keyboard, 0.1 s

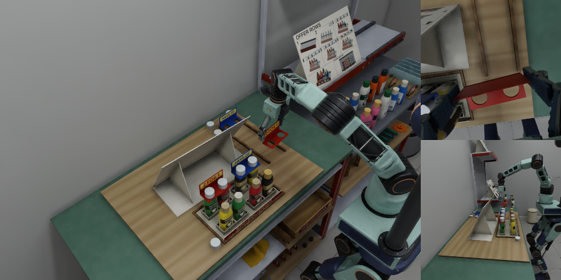R 193 1056 1118, -8 99 7, 69 0 72, 115. Base. Camera 1239, -4 70 71, 100 6 0

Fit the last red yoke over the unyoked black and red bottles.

> a5 r7 s21 x6
